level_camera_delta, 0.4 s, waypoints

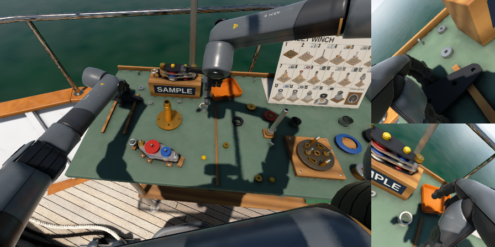R 93 445 482, 0 100 0, 26 0 97, 71, tips 17 -13 122, 29 105 124, 6 44 75, -13 40 67. L -306 592 592, -2 100 -1, -8 -1 -100, 68, tips 16 -4 124, 27 -89 125, 6 -89 125, -13 -40 66. Base. Head -10 54. Camera 609, 0 81 59, 100 0 0

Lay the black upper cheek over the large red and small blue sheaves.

R500499500501502500500t500500500i500500500m500500501r500500500 L500498500500500500496t501497500i500503500m500503500r500500500 B500500500
